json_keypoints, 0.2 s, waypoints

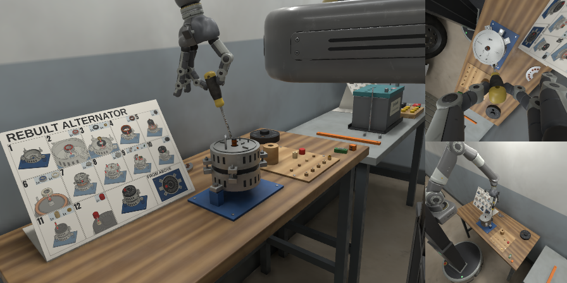R 471 -275 309, -21 -7 -98, 96 17 -22, 25, tips 0 -24 173, 30 101 174, 0 24 177, -30 95 176. Base. Camera 21 530 433, 47 -82 -31, -88 -48 -7
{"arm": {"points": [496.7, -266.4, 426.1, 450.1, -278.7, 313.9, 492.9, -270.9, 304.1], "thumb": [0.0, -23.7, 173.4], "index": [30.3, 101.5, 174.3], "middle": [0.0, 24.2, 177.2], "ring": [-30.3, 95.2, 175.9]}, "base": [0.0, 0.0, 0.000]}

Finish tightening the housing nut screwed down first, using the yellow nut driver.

{"arm": {"points": [493.4, -267.0, 426.3, 454.5, -278.0, 312.3, 482.7, -272.8, 306.0], "thumb": [0.0, 5.0, 160.3], "index": [30.3, 107.6, 170.0], "middle": [0.0, -23.3, 150.9], "ring": [-30.3, 95.0, 176.0]}, "base": [0.0, -0.1, 0.000]}
